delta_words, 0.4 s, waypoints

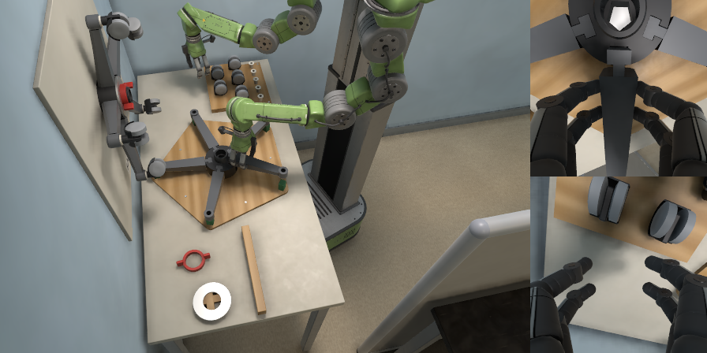R -275 1156 1351, 0 100 0, 53 0 -85, 61, tips 19 -38 146, 18 39 146, -18 39 146, -18 -38 146. L -70 1173 884, 0 100 -1, 42 1 91, 33, tips 18 24 146, 18 -25 146, -18 -24 146, -18 23 146. Base. Camera 1259, 1 82 57, 100 -1 0

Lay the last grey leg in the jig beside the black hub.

R near 1 tipaway 0 open 1t500500500i500500500m500499500r500500500 L left 1 down 13 tipright 2 close 15t500459475i500557456m500555459r500446460 B500500500
